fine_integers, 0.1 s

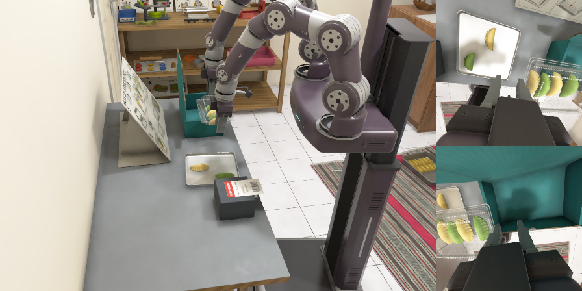R 431 -298 149, 8 15 -99, 16 -98 -13, 35. L 396 -66 148, 11 -11 -99, 13 -98 13, 35. Base. Camera 430 1167 888, -2 -83 -56, -100 1 1
43071,-29758,14905,-29874,-2248,-1393,3495,39648,-6620,14831,30093,2071,1505,3479,0,0,0

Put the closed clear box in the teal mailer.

43917,-34561,14173,-29888,-2298,-1326,3628,40674,-12016,14327,29925,2065,1610,3613,-9,-1,-2
